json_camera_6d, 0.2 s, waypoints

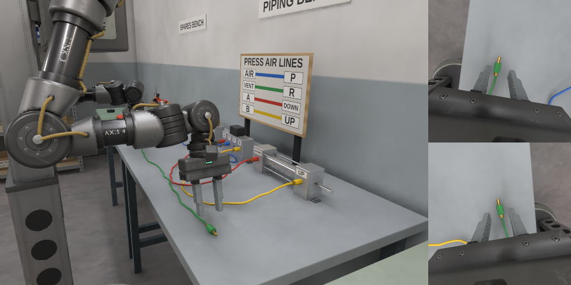R -10 150 680, 12 99 5, -88 13 -45, 36. L -337 -37 1327, -6 84 54, 90 -19 40, 35. Base. Camera 394, 1 -96 -28
{"right": {"position": [-0.010, 0.150, 0.680], "rotation": [0.455, -0.009, -0.891, -0.883, 0.126, -0.452], "gripper": 0.036}, "left": {"position": [-0.337, -0.037, 1.327], "rotation": [-0.440, -0.513, 0.737, 0.896, -0.191, 0.402], "gripper": 0.035}, "base": [0.000, 0.000, 0.000]}

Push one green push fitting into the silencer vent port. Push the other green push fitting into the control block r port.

{"right": {"position": [-0.010, 0.169, 0.685], "rotation": [0.467, -0.013, -0.884, -0.876, 0.128, -0.464], "gripper": 0.036}, "left": {"position": [-0.337, -0.018, 1.334], "rotation": [-0.430, -0.513, 0.743, 0.901, -0.194, 0.387], "gripper": 0.035}, "base": [0.000, 0.000, 0.000]}
